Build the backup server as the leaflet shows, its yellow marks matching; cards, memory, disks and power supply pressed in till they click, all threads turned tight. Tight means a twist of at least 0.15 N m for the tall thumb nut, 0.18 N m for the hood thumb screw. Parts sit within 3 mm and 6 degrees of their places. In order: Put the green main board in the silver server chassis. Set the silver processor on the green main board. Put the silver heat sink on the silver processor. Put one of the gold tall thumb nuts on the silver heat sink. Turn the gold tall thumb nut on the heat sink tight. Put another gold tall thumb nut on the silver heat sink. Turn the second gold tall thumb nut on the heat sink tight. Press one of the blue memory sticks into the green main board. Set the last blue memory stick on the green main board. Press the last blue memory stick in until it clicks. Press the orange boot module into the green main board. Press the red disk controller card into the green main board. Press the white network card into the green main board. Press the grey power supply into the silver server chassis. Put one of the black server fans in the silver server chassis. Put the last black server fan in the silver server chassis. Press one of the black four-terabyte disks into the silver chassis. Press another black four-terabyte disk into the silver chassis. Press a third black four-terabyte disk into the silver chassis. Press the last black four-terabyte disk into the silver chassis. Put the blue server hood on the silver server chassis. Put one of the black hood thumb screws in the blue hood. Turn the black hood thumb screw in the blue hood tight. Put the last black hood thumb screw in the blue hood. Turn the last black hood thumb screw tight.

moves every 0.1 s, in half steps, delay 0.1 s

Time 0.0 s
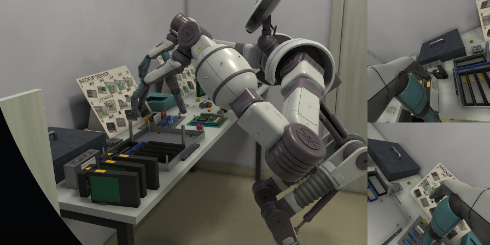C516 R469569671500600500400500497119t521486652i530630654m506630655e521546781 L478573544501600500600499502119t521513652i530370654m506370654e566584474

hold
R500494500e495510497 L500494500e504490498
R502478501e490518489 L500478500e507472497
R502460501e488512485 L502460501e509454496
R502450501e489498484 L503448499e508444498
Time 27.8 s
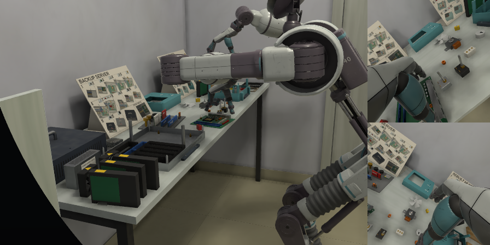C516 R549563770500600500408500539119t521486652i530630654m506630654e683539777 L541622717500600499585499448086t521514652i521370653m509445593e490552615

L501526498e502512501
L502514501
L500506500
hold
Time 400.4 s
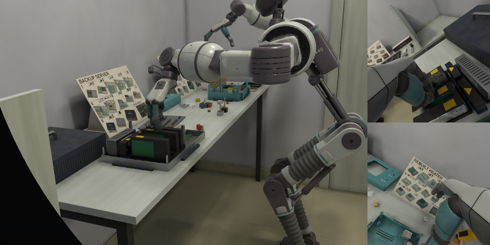C516 R552554850501600500408501539119t521472643i530644645m506645645e683538859 L472599591501600500539500592000t522452654i530435655m506432654e563538535

L501512498t501493497i499506497m500502499
L501518498t501494498i499505498
L500516500t501496499i500503499m500501500
L502518501t501495499i500504499
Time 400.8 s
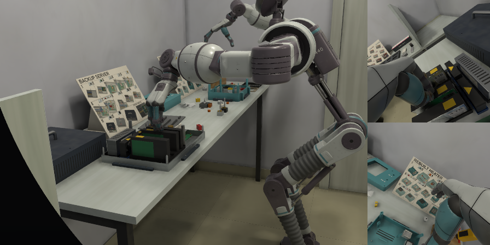C516 R552554850501600500408501539119t521472643i530644645m506645645e683538859 L472601591501600500539500592000t521449653i530435655m506435654e564537535

L501524498t501490497i500508497m500502499
L501528498t502486495i499510496m500503498
L500532500
L498534499
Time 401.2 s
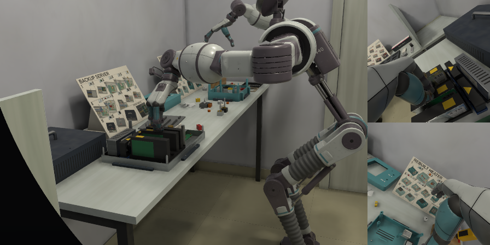C516 R552554851501600500408501539119t521472643i530644645m506645645e683538859 L472601591499600500539500592000t521449653i530435655m506436653e564537535

L499534497500502496500i500510496
L499530497
L501522498
L498512499
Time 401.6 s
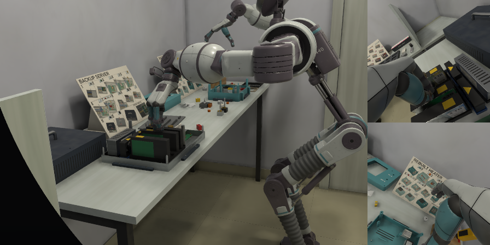C516 R553554851501600500408501539119t521472643i530644645m506645645e683538859 L472601591499600500539500592000t521448653i530435655m506437653e564537535

L500504500
L500502500
L500500500
hold
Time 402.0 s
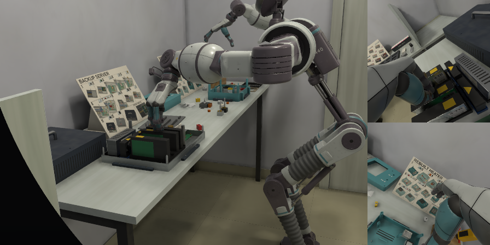C516 R552554850501600500408501539119t521472643i530644645m506645645e683538859 L472601591500600500539500592000t521448652i530436655m506437653e564537535

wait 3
L500502500
Lt502490497i499508497m500501500
L498502499t500498499i500502499m500498501
Lt500499499
Lt500499499i500501499m500498501
Lt501493498i500505498m500501500
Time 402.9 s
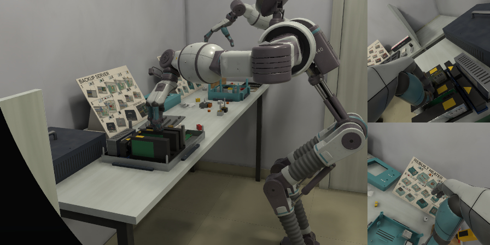C516 R552554850501600500408501539119t521472643i530644645m506645645e683538859 L472601591501600500539500592000t521449652i530435654m506435653e564537535

R503500499 L500500500t501491497i500506498
R518504497 L500484500t500508502i500490503m499486503
R536508495 L502468501t501537505i501464505m499458505
R564512493 L507462500500506500500t498559501i502442501m500443502
R582514490 L515466498500514500500t501552498i499453498
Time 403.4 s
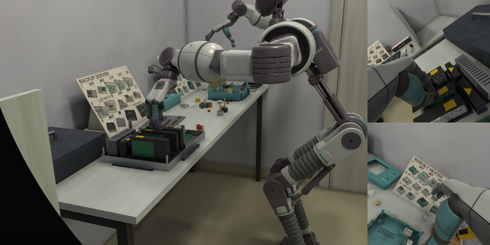C516 R555555850501600500408501539119t521472643i530644645m506645645e687539858 L472598591501600500539500592017t521459655i531423658m505420657e564537535

R595516488 L527478495500524500500t501533495i498469494e545496488
R600516487 L532488494500530500500m500488497
R603518487e595540442 L536494495500536500500m500493498
R603518487e591542437 L536494495500538500500i500496499
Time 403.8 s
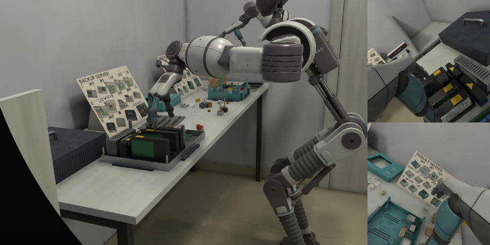C516 R574558847500600500408500539119t521472643i530644645m506645645e705544849 L477593590501600500553500585116t521511653i530375655m506375656e573536532

R600518487e586546434 L536492495502538501500
R596516489 L536494495502538501500
R587516489 L539496494502538501500
R575512490e557530439 L538492493502538501500
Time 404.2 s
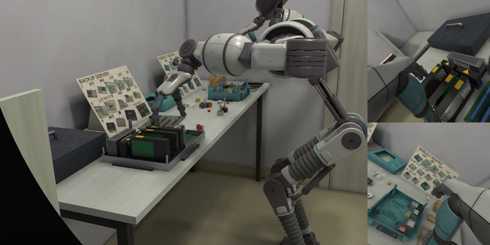C516 R595562844500600500408500539119t521472643i530644645m506645645e724553834 L484592589501600499574500567119t521513652i530372654m506371655e590533529

R556510493e544528452 L538494493503536499500
R538508496e527522468 L536494495503536499500
R519504500e511510486 L536494495502538501500
Re505498496 L536494495502538501500
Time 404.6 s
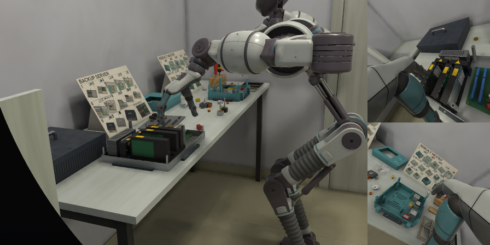C516 R607563843500600500408500539119t521472643i530644645m506645645e734559823 L492590588501600500589499545119t521513652i530371654m506371655e608530529

R500500500 L538494493500538500500e581500510
L538494493501538498500e575500512
L538494493503538499500e573498515
L538494493503536499500e568496516
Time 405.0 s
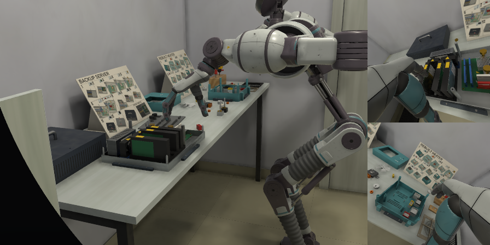C516 R608564843501600500408501539119t521472643i530644645m506645645e734559823 L500589587501600499598499518119t521513652i530371654m506371655e624529531

L538494493503536499500e562496518
L536492495503538499500e558498517
L535492493503538499500e551502516
L535494493502536501500e547508515
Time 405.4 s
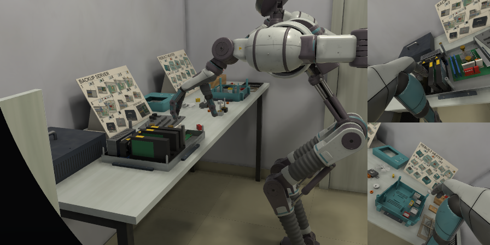C516 R608564843501600500408501539119t521472643i530644645m506645645e734559823 L508588586501600500600499491119t521513652i530371654m506371655e637528534

L532494494503532499500e538512512
L528496494501528498500e528514508
L519496496501522498500e514518504
L513498499501516498500e511510502
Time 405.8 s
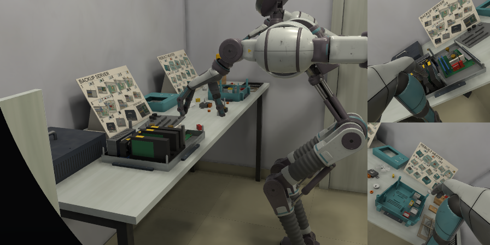C516 R608564843501600500408501539119t521472643i530644645m506645645e734559823 L514586585500600500595500468119t521513652i530371654m506371655e646530536

L507500500e502502501
Le500502500
hold
hold
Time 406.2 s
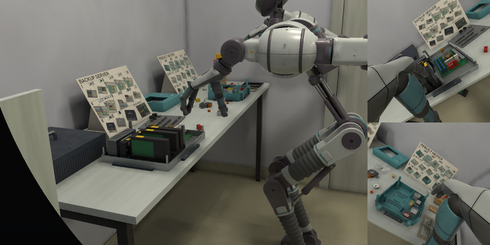C516 R608564843501600500408501539119t521472643i530644645m506645645e734559823 L516586584501600500592500461119t521513652i530371654m506371655e647532537

hold
B497503500
B493507500
B488512500
B483517500
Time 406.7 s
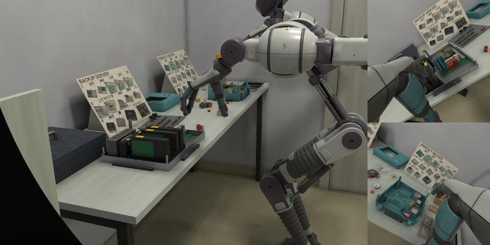C516 R608564842501600499408501539119t521472643i530644645m506645645e735559821 L517586583501600500592499461119t521513652i530371654m506371655e648532535

B478523499
B474527499
B470530499
B467533500
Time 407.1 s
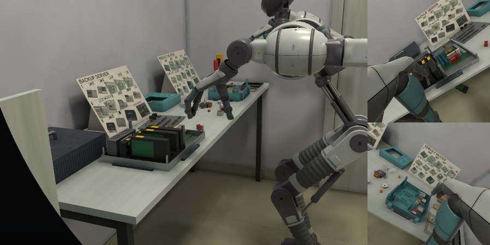C516 R613564830501600499408501539119t521472643i530644645m506645645e739559810 L521586572501600500592499461119t521513652i530371654m506371655e652532524

B465536499
B464537499
B463538499
B462538500
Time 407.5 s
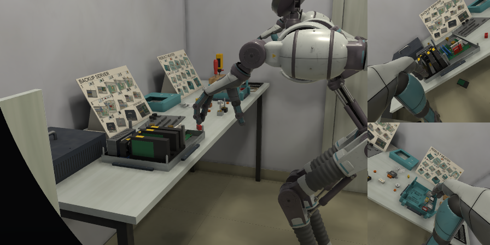C516 R621564811501600500408501539119t521472643i530644645m506645645e747559791 L528586553501600500592499461119t521513652i530371654m506371655e659532505

B462538499
B463537499
B466535499
B468533500
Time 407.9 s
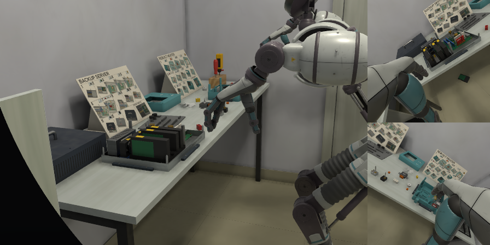C516 R630564790501600500408501539119t521472643i530644645m506645645e756559770 L537586532501600501592499461119t521513652i530371654m506371655e667532484

B472529499
B475525499
B479521499
B484517500
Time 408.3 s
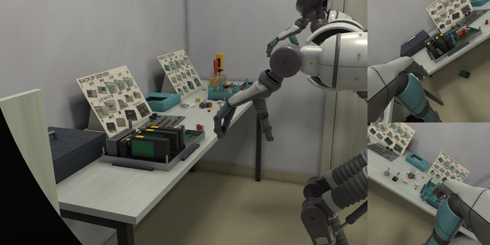C516 R637563774501600500408501540119t521472643i530644645m506645645e762559753 L543586516501600501592499460119t521513652i530371654m506371655e673532468

B489512500
B494506500
hold
hold
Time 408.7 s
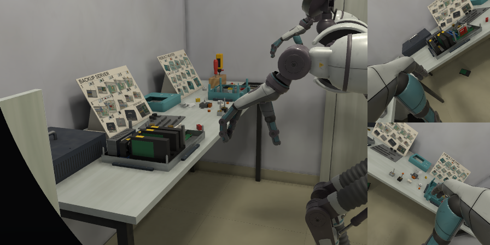C516 R639563766501600500408501540119t521472643i530644645m506645645e765559746 L545586509501600501592500460119t521513652i530371654m506371655e675532461

hold
hold
hold
hold
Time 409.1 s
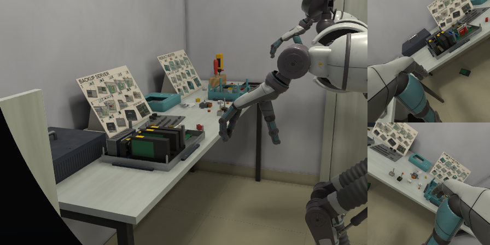C516 R639564767501600500408501540119t521472643i530644645m506645645e765559747 L545586510501600500592499460119t521513652i530371654m506371655e675532461

L500502500
L497506501499498497500
L494514499498496496500
L489522495497494493500e479492492
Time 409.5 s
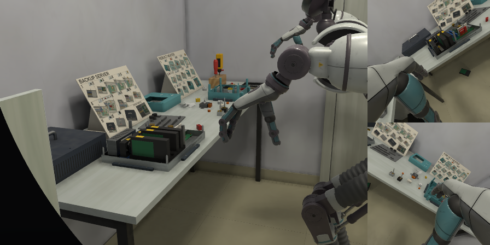C516 R639564767501600500408501540119t521472643i530644645m506645645e765559746 L545587510502600500592499461119t521513652i530371654m506371655e675532461

L488530493498492492500e470498491
L484538492496490491500e467492489
L482546491493488489500e456488487
L481554493491486487500e447488486
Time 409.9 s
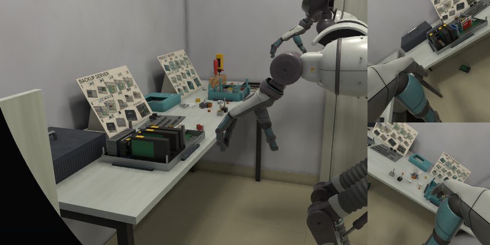C516 R639564767501600500408501540119t521472643i530644645m506645645e765559746 L543593508507600499594493466119t521513652i530371654m506371655e669530459

L479560492491484487500e443490486
L479570489490482486500
L477576488488482485500
L479582489487480487500
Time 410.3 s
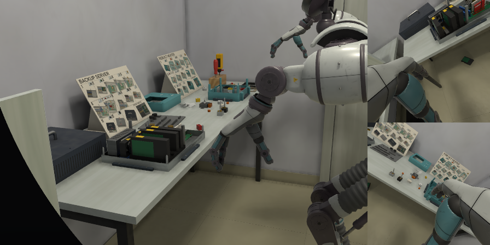C516 R639564767501600500408501540119t521472643i530644645m506645645e765559746 L539605506518598494596481478119t521513652i530371654m506371655e657528456

L479588489486480489500
L480594490484480492500
L482598491481480493500
L485602490480480494500
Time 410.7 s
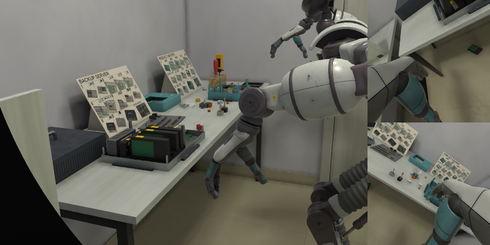C516 R639564767501600500408501540119t521472643i530644645m506645645e765559746 L535623504528595488596471494119t521513652i530371654m506371655e640526454

L487606494480482497500
L490608496480484502500e402514505
L496610500481484504500e403518508
L500610504481486507500e404524511
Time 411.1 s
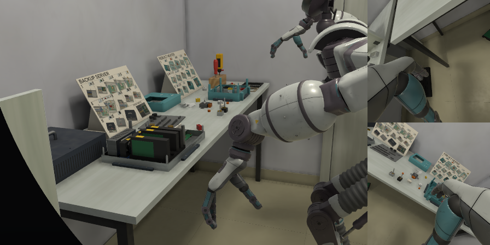C516 R639564767501600500408501540119t521472643i530644645m506645645e765559746 L533645501533592480594469512119t521513652i530371654m506371655e620529454

L502610508485490509500
L506610513487494513500
L511608516489496514500
L518606523493496515500
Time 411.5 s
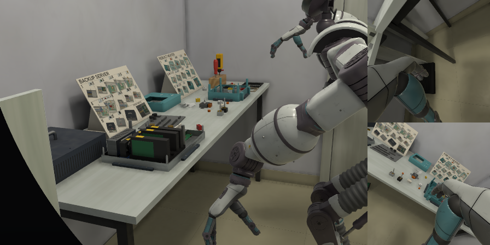C516 R639564767501600500408501540119t521472643i530644645m506645645e765559746 L533668502529591472595476523119t521513652i530371654m506371655e601535457

L524602529497498517500
L528598534499502516500
L532592539502504515500
L537588542507504516500
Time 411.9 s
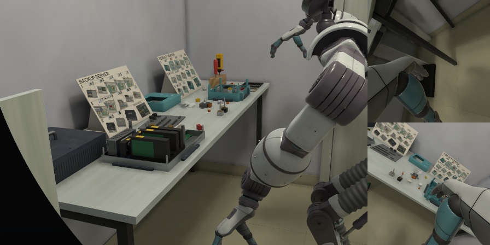C516 R639564767501600500408501540119t521472643i530644645m506645645e765559746 L537689508520593470596488524119t521513652i530371654m506371655e584546463

L543582548509506515500
L546574550513506513500
L549568550514506511500
L550560548517506511500e470554529
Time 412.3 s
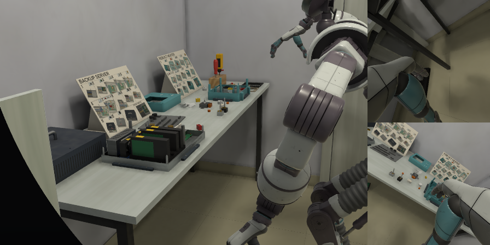C516 R639564767501600500408501540119t521472643i530644645m506645645e765559746 L545707518509596475598496521119t521513652i530371654m506371655e574559470

L552554549516506508500e469550530
L548546547517506506500e476546527
L548540544517506503500e482542524
L545534538515504502500e487538520
